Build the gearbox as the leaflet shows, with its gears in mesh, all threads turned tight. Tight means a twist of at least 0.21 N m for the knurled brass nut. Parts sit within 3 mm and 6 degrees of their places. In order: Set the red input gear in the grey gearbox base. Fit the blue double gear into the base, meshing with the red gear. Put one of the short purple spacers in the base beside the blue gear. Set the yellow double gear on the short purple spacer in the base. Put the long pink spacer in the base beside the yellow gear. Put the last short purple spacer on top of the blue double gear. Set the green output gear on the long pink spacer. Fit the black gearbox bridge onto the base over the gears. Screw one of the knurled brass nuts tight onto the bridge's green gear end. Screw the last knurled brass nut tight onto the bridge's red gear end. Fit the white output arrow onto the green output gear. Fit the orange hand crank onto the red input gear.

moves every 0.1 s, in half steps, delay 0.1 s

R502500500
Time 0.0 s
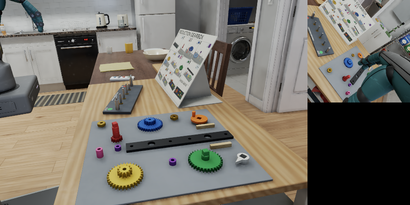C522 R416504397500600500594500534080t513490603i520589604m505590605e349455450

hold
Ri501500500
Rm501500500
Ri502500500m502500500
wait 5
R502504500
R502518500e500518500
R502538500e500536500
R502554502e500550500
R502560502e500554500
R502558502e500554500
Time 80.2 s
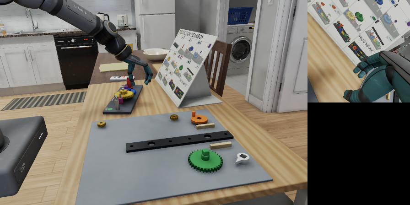C522 R488560446500600501596500527036t513515604i520564606m505563605e412478386

R563504375498504500500
R561508376500504500500
R562510378500504500500e524504447
R562510378500504500500
R562512378500504500500
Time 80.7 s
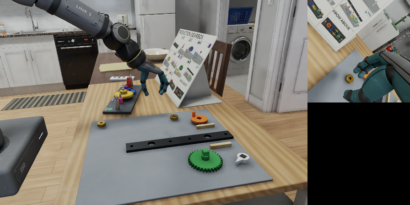C522 R501561420500600500597500525036t513515604i520564606m505563605e416478376

R562514378500504500500
R562514378500504500500
R562516378500504500500
R562518378500504500500
R562520378500504500500
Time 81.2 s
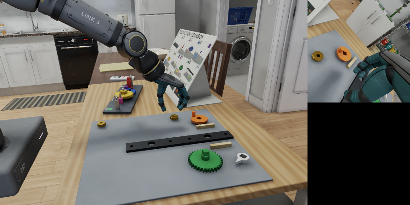C522 R514564394500600500598500522036t513515604i520564606m505563605e423483364

R560522378500504500500
R556524384500504500500
R552524395
R542524416500502498500
R531522438500502498500
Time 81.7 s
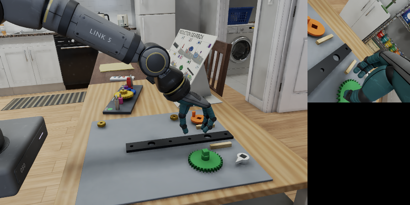C522 R527569370499600500598501520036t513515604i520564606m505563605e431492351

R518514466
hold
hold
hold
hold
R498524500
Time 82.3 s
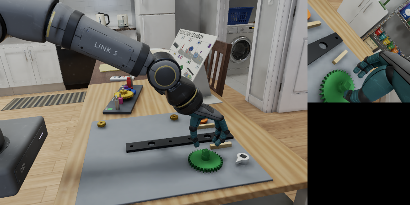C522 R530571364500600500598500519036t513515604i520564606m505563605e432494349

R498546498
R500554500
R500544500
R500524500
hold
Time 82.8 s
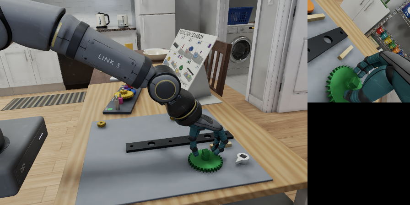C522 R530580364500600500598500519036t513515604i520564606m505563605e435498349

R500502500
hold
hold
Rt500504500i500494500m500495500
hold
Rt500504500i500494500m500495500
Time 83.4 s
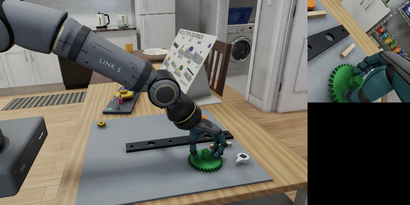C522 R530581364500600500598500519029t513518604i520559606m505559605e435498349

Rt500504500i500494500m500495500
Rt500504500i500494500m500495500
Rt500504500i500494500m500495500
Rt500504500i500494500m500495500
Rt500504500i500494500m500495500
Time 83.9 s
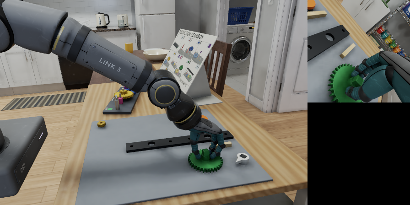C522 R530580364500600500598500519017t513522604i520552606m505553605e435498349

Rt500504500i500494500m500495500
Rt499499500i500498499m500495500
Rt500506498i499496498m500498498
Rt501513496i499494497m500496497
Rt502519494i499492497m500495496
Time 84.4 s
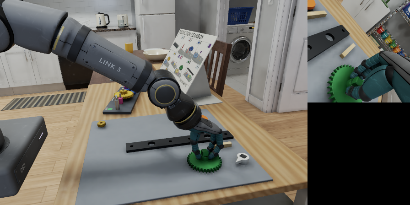C522 R530581364500600500598500519013t513523604i520548605m505550605e435498349

Rm500494497
R498488502500502500500m499493497
R495470507t501515495
R481454526500502500500
R462448555500504500500
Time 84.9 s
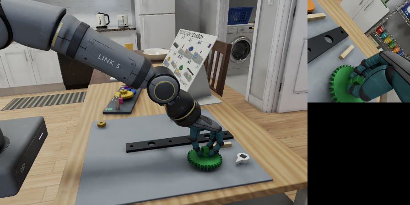C522 R529577365500600500598500518011t513525604i521548605m505550605e433495350

R445450581500506500500
R433456597500510502500
R428462603500510502500
R426468606500510502500
R426472608500510500500
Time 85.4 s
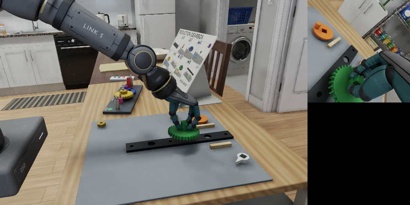C522 R513567387500600500599500511011t513526604i521548605m505550605e423482365

R426476608500510500500
R427478610500510500500
R425480610500508500500e449478548
R425482610500508502500
R424484608500510500500
